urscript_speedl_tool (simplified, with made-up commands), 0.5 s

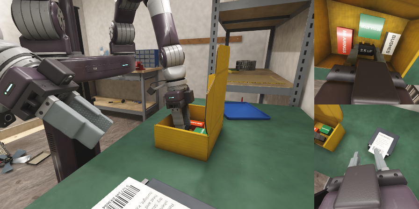R -95 110 233, 76 65 -5, 4 -12 -99, 44. L 81 230 502, 16 98 -9, -49 0 -87, 47. Base. Camera 1126, -1 29 96, 100 2 0

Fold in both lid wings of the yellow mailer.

right: speedl(in_tool([0.000, 0.000, 0.000, 0.00, 0.00, 0.00]), a=5)
right: rq_move(134)
left: speedl(in_tool([-0.002, 0.001, 0.005, 0.00, 0.00, 0.00]), a=5)
left: rq_move(86)
set_base([0.000, 0.000, 0.000])
